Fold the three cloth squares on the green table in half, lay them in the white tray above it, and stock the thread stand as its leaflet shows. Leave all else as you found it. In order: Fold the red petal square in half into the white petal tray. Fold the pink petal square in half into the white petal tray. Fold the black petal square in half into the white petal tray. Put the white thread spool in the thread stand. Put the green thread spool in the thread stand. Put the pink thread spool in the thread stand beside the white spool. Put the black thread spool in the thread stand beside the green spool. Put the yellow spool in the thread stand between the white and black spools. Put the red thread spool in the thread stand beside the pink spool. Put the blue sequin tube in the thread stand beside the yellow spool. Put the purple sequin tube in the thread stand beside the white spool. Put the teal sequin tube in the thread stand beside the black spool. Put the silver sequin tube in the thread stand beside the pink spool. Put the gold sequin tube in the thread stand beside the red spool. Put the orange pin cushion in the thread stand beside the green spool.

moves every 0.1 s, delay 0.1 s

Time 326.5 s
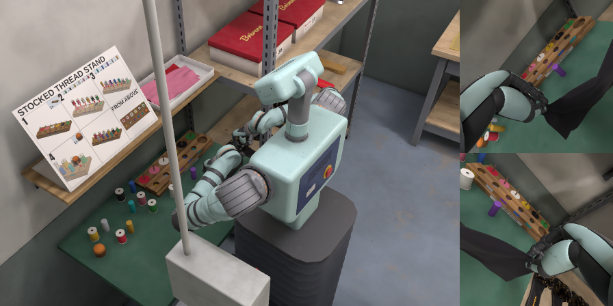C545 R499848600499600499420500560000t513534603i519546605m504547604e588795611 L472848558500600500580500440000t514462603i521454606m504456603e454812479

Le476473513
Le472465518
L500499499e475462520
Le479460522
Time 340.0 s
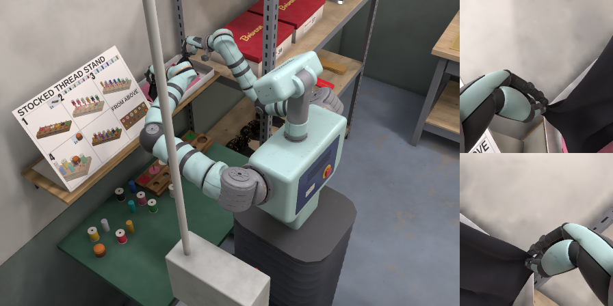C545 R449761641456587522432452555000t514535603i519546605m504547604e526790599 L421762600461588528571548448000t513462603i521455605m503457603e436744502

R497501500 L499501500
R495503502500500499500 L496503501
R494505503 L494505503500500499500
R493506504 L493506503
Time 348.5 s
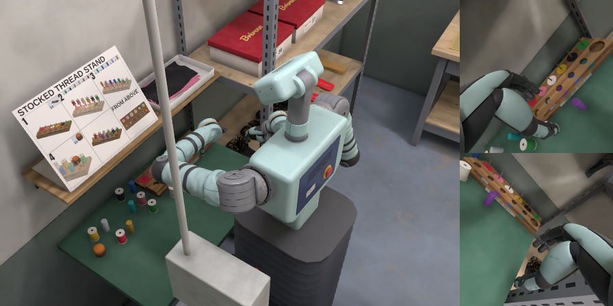C545 R517847600496600504421494561055t513505605i518573605m503573606e603824562 L455837583499600501578501437056t513495605i518427605m503426605e440777501

R542520486498500498500 L493526517
R540519487498500498500 L493525516
R537518488498500498500 L494523514500500499500
R528514491499500498500 L495517510
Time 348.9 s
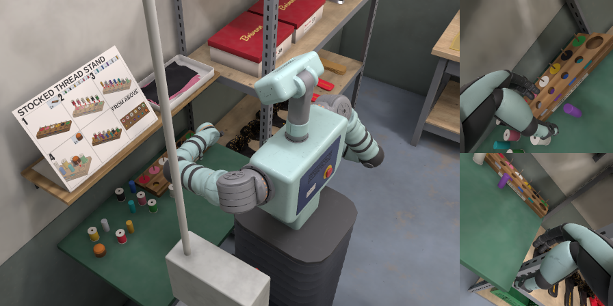C545 R536856594498600501421498561055t513505605i518573605m503573606e621815552 L452850590500600500578500437056t513495605i518427605m503426605e448783506

R518508494 L496510506
R508503496500500499500
R502500498 L499500500
hold
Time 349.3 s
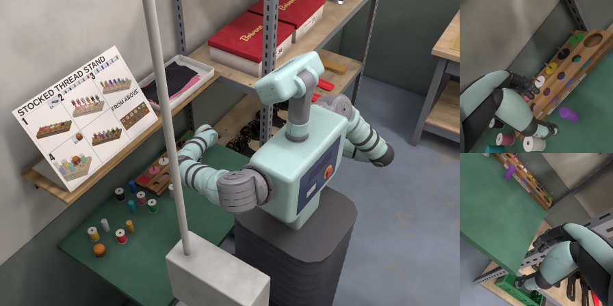C545 R542860592500600500421500561055t513505605i518573605m503573606e628810548 L451854593501600499578499437056t513495605i518427605m503426605e453785509

L500498499
R500498499
hold
L500498499
L500498500
hold
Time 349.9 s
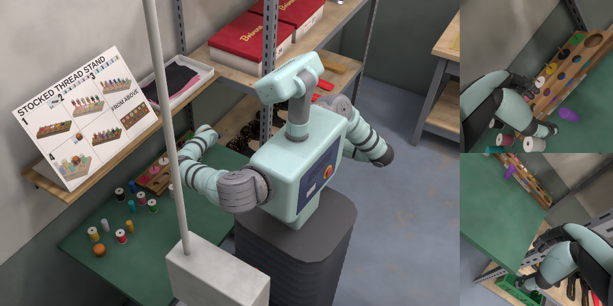C545 R542860592500600500421500561055t513505605i518573605m503573606e628810548 L451854593500600500578499437056t513495605i518427605m503426605e453785509

hold
hold
L499499498
L498499496e497497499 B500499499
L497498494 B501498497
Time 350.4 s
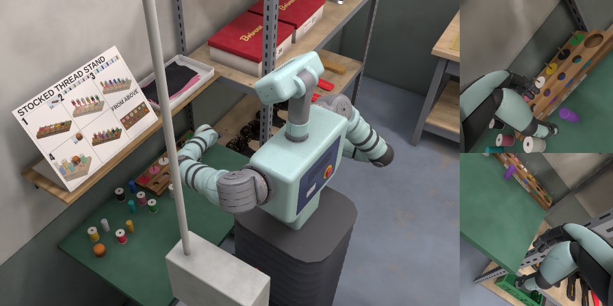C545 R542860592500600500421500561055t513505605i518573605m503573606e628810548 L451854593500600500578499437056t513495605i518427605m503426605e453785509

L497498493500499500500 B501497495
L496499491 B502495494
L494499489500499500500 B502494493
L493499488500498500500 B502494492
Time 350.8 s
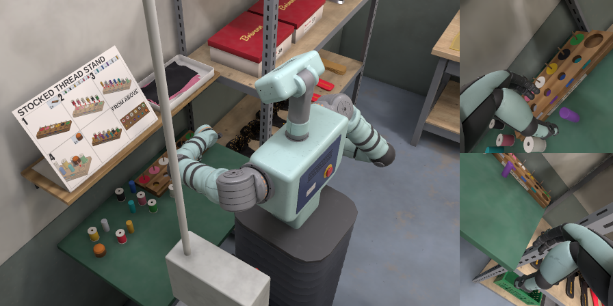C545 R544860593500600500422500563055t513505605i518573605m503573606e629810548 L451854593500600500578500437056t513495605i518427605m503426605e451784510

L491498486500498500500 B502493491
L491498483500498500500 B503491490
L490499481500497500500 B503490488
L489499481500497500500 B503490487
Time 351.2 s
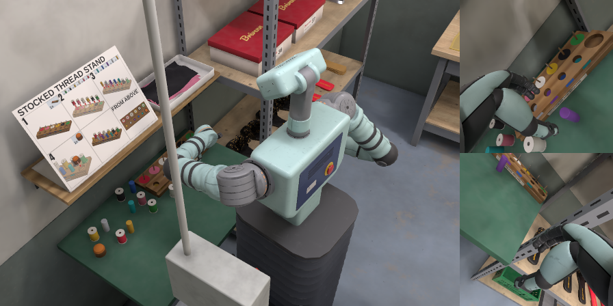C545 R548860596500600500424500565055t513505605i518573605m503573606e632810549 L451854593500600500578500437056t513495605i518427605m503426605e448785511

L487498480500497500500e485496484 B504489486
L487498478500497500500 B504488485
L486499476500497500500 B504488484
L485499475500497500500 B504487483
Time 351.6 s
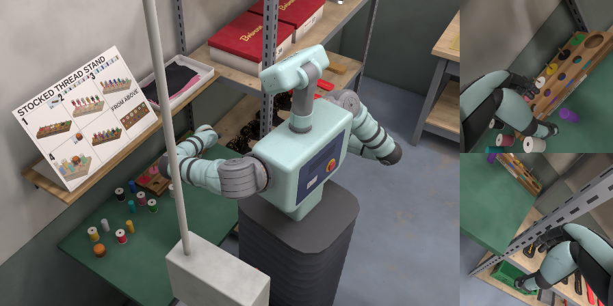C545 R555860601500600500427500568055t513505605i518573605m503573606e636810550 L451854593500600500578500437056t513495605i518427605m503426605e443784512

L485498473499496500500 B505486482
L484498473499496500500 B505485482
L484499473500496500500e485495478 B505485481
L484499472500496500500 B505485481
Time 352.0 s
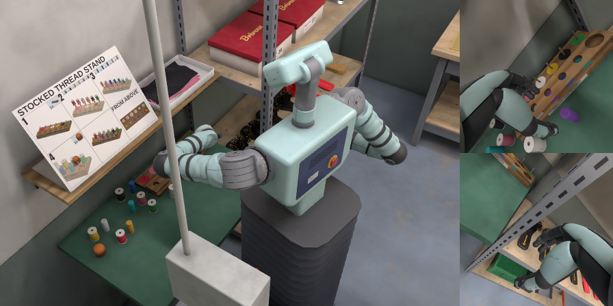C545 R563860606500600500431500572055t513505605i518573605m503573606e641810551 L451854593500600500578500437056t513495605i518427605m503426605e439784514

L483498471500496500500 B505485481
L482499470500496500500 B505484480
L483499470499496500500 B505484479
L483498471499496500500 B505484480
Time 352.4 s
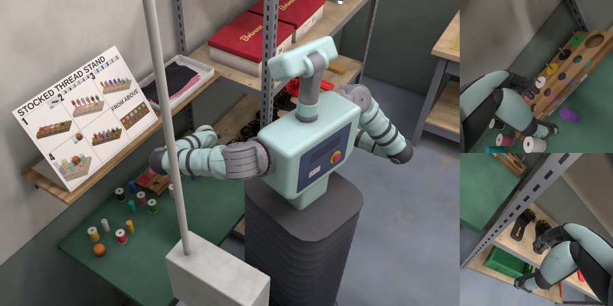C545 R572860611500600500435500576055t513505605i518573605m503573606e646810551 L451854593500600500578500437056t513495605i518427605m503426605e436782516

L483499471500496500500e488492475 B505484480
L483499471500496500500 B505484480
L483499471500496500500 B505484480
L483499471499496500500 B505484480
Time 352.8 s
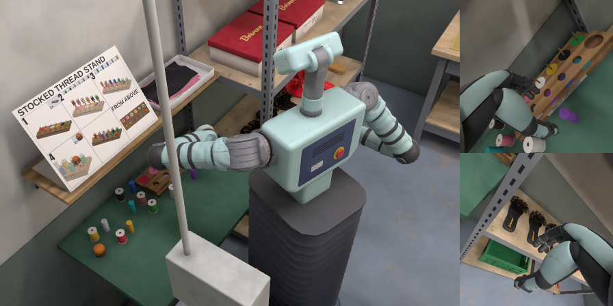C545 R581860616500600500440500580055t513505605i518573605m503573606e652810551 L451854593500600500578500437056t513495605i518427605m503426605e434780519

L484498472499496500500 B505485481
L484499473500496500500 B505486482
L484499474500496500500 B505486482
L485499474500496500500e493490478 B504486482
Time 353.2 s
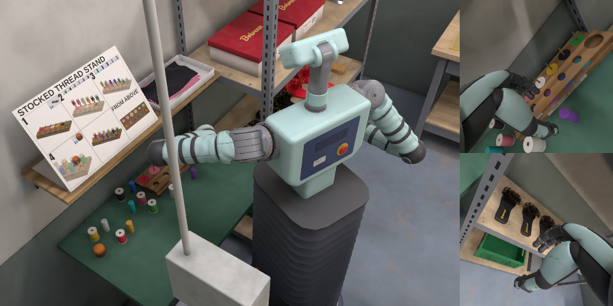C545 R591860620500600500445500583055t513505605i518573605m503573606e657810551 L451854593500600500578500437056t513495605i518427605m503426605e434778521

L486498476500497500500e494489481 B504487483
L487498477500497500500 B504487484
L487499478500497500500 B504488485
L488499480499497500500 B504489486
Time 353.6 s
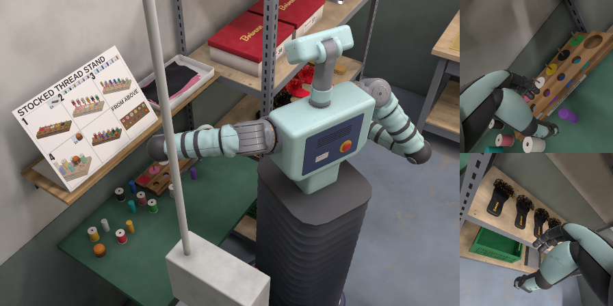C545 R599860623500600500449500586055t513505605i518573605m503573606e662810551 L451854593500600501578500437056t513495605i518427605m503426605e434774523

L489499481499497500500 B504490488
L490499483500498500500 B503491489
L491499485500498500500 B502492489
L492499486500498500500 B502493490
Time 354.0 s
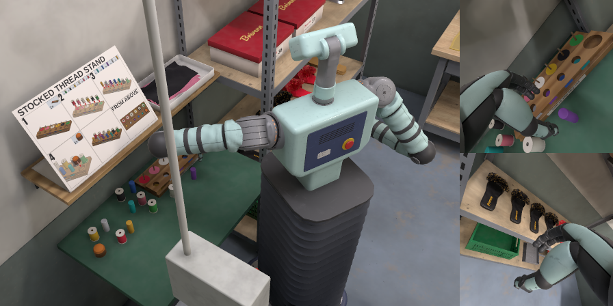C545 R605860625500600500453500588055t513505605i518573605m503573606e666810550 L451854593500600500578500437056t513495605i518427605m503426605e435771524

L493498488500498500500 B502493492
L494498491 B502494494
L496499493500499500500 B502496495
L497499494 B501497496
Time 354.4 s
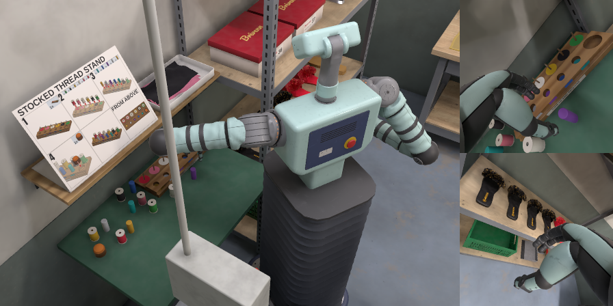C545 R609860626500600500455500589055t513505605i518573605m503573606e668810550 L452854593500600500578500437056t513495605i518427605m503426605e437769525

L497499496 B501498497
hold
L500499499
hold
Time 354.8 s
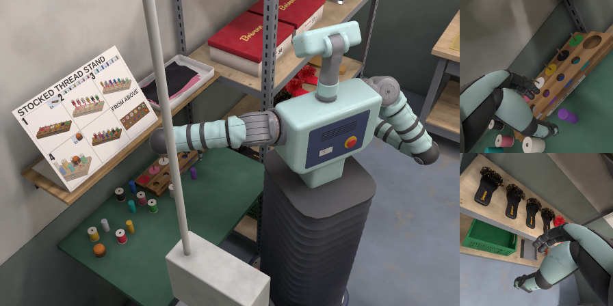C545 R610860626500600500455500589055t513505605i518573605m503573606e669810550 L452854594501600500578500437056t513495605i518427605m503426605e437769526

hold
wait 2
R501501500 L500498500
R500505500e500506500 Le499501499
R500508500e500510500 Le498503498
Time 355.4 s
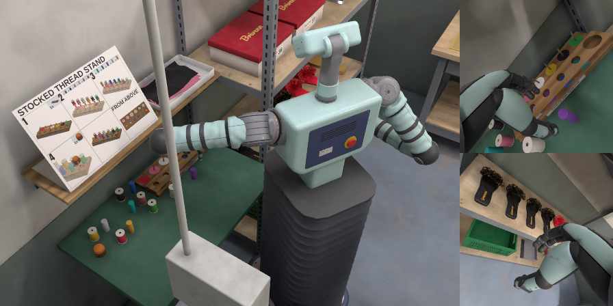C545 R610860626500600500455500589055t513505605i518573605m503573606e669810550 L452854593501600500578500437056t513495605i518427605m503426605e437769526

R500511500e500513500 L501498500e498505497
R500512500e500514500 Le497504497
R501515500e500516500 Le497505497
R501517500e500518500 Le497506497
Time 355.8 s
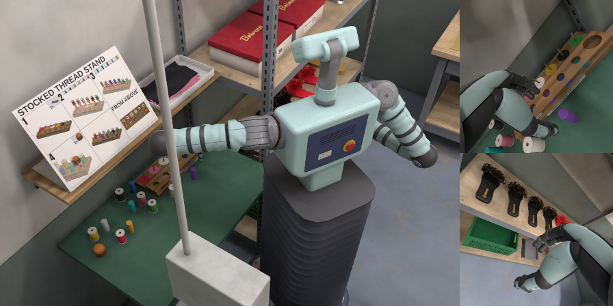C545 R610866626500600500455500589055t513505605i518573605m503573606e669815550 L452854593500600500578500437056t513495605i518427605m503426605e436770525

R500518500e500518500 Le497506496
R500518500e500518500 Le497506496
R501518499e500518500 Le498506497
R501519499e500519500 Le498507496
